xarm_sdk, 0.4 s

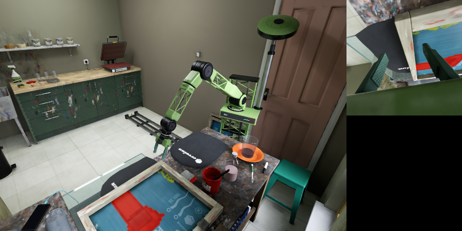R 1008 -305 881, 38 -11 -92, 21 98 -3, 80. Base. Camera 1829 323 1736, -76 -47 -46, -53 85 0
arm.set_servo_cartesian([1007.8, -305.3, 881.1, -178.3, 23.0, 168.4])
arm.set_gripper_position(658)
base.move(0.0, 0.0, 0.0)

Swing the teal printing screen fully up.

arm.set_servo_cartesian([1012.3, -308.3, 867.1, -179.8, 24.1, 166.0])
base.move(0.0, -0.2, 0.0)
